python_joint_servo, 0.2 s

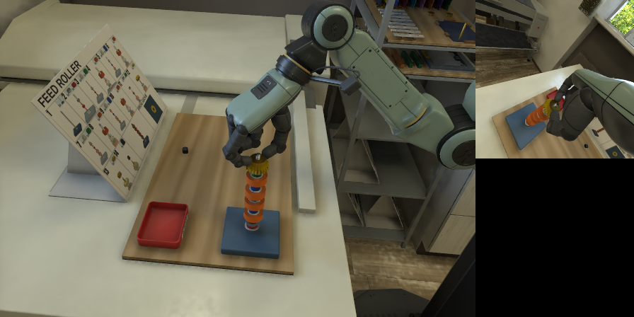R joints 9 11 120 18 -98 -22, 580 0 216, -1 1 -100, 93 36 0, 11, tips 19 34 129, 24 76 130, 8 52 84, -14 48 74. Torso joints 830. Base. Camera 659 532 663, -7 -77 -64, -100 6 3
arm.servo_j([0.158, 0.194, 2.087, 0.313, -1.704, -0.388])
arm.gripper.move(0.011)
arm.move_thumb(0.019, 0.034, 0.129)
arm.move_index(0.024, 0.076, 0.130)
arm.move_middle(0.008, 0.052, 0.084)
arm.move_ring(-0.014, 0.048, 0.074)
torso.move(0.830)
base.move(0.000, 0.000, 0.000)

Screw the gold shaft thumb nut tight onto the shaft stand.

arm.servo_j([0.049, 0.150, 2.149, 0.037, -1.659, -0.049])
arm.gripper.move(0.000)
arm.move_thumb(0.023, 0.037, 0.128)
arm.move_index(0.024, 0.074, 0.129)
arm.move_middle(0.008, 0.051, 0.081)
arm.move_ring(-0.014, 0.049, 0.072)
